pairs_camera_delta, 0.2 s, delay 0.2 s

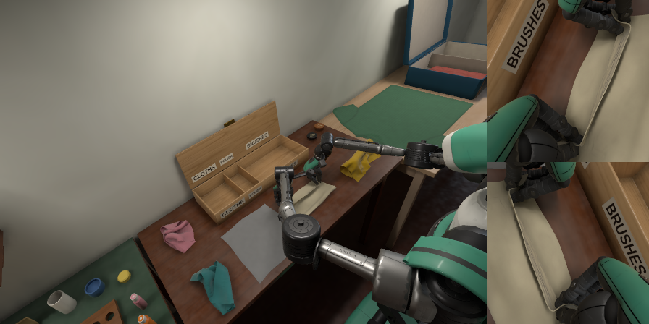R 343 88 1150, 48 73 49, -82 18 54, 0, tips 15 41 125, 23 51 126, 5 50 127, -12 47 122, -27 49 109. L 199 187 1078, 19 93 31, 3 31 -95, 0, tips 16 -44 124, 27 -51 126, 2 -49 126, -13 -47 122, -28 -49 109. Base. Camera 1692, -15 -75 -65

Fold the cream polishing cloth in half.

R: position x=-5 y=-3 z=+9 rotation rx=-0.5 ry=+0.6 rz=-0.8 thumb thumb_x=+2 thumb_y=+23 thumb_z=-10 index index_x=-3 index_y=-14 index_z=-6 middle middle_x=+0 middle_y=-9 middle_z=-5 ring ring_x=+0 ring_y=+1 ring_z=+0 little little_x=+0 little_y=+0 little_z=+0 | L: position x=-8 y=-1 z=+8 rotation rx=-1.1 ry=+0.0 rz=+0.3 thumb thumb_x=+1 thumb_y=-21 thumb_z=-10 index index_x=-7 index_y=+15 index_z=-6 middle middle_x=+2 middle_y=+7 middle_z=-4 ring ring_x=+0 ring_y=+0 ring_z=+0 little little_x=+0 little_y=-1 little_z=+0 | base forward=+0 left=+0 turn_left=+0.0
